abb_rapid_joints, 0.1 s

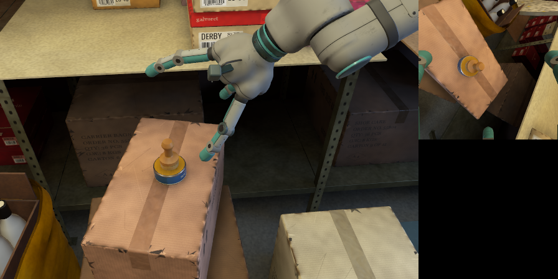R joints -8 10 39 68 -39 32 112, 799 -42 1019, 61 -25 -75, 10 -92 39, 184, tips 0 -106 179, 92 53 179, -92 53 179. Camera 827 541 1431, -7 -76 -65, -100 9 0
MoveAbsJ [-7.7,9.6,39.3,68.2,-38.6,31.5,111.7], vmax, fine, tool0;
g_MoveTo 184.5;
Set_thumb [0.0,-105.9,178.9];
Set_index [91.8,53.0,178.6];
Set_middle [-92.2,53.2,178.7];

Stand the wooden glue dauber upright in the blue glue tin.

Stop;
